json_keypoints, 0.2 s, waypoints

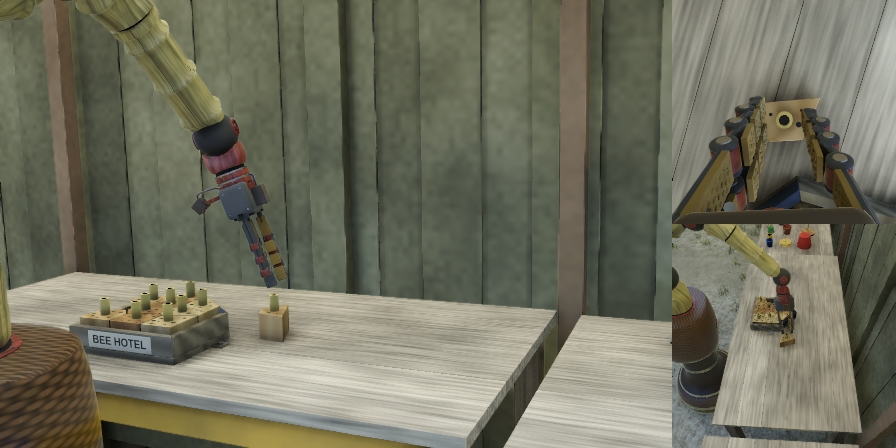R 597 -236 120, 4 -33 -94, -99 -12 0, 32. Camera -735 -701 416, 96 24 -15, 24 -97 -3
{"arm": {"points": [591.7, -196.9, 233.4, 622.3, -232.8, 120.0, 570.9, -239.2, 120.0]}}

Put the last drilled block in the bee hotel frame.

{"arm": {"points": [591.5, -196.9, 217.0, 622.2, -232.8, 103.7, 570.7, -239.2, 103.7]}}
